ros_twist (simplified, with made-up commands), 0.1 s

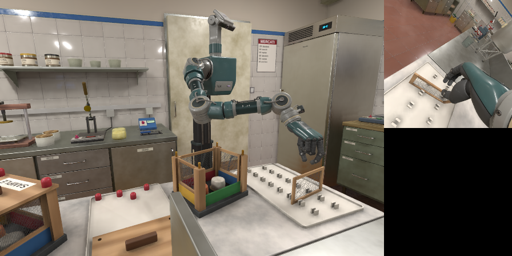R 684 -96 151, 6 -1 -100, 100 -3 6, 16, tips 15 31 124, 24 63 126, 6 62 125, -9 40 66, -21 39 59. Base. Camera 1026 -809 406, -82 53 -19, 55 84 -2

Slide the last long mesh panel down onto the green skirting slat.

twist: {linear: {x: 0.005, y: 0.002, z: -0.061}, angular: {x: 0.01, y: 0.01, z: -0.04}}
gripper: {position: 0.016}
thumb: {thumb_x: 0.000, thumb_y: 0.000, thumb_z: 0.000}
index: {index_x: 0.000, index_y: 0.000, index_z: 0.000}
middle: {middle_x: 0.000, middle_y: 0.000, middle_z: 0.000}
ring: {ring_x: 0.000, ring_y: 0.000, ring_z: 0.000}
little: {little_x: 0.000, little_y: 0.000, little_z: 0.000}
cmd_vel: {linear: {x: 0.000, y: 0.000}, angular: {z: 0.00}}
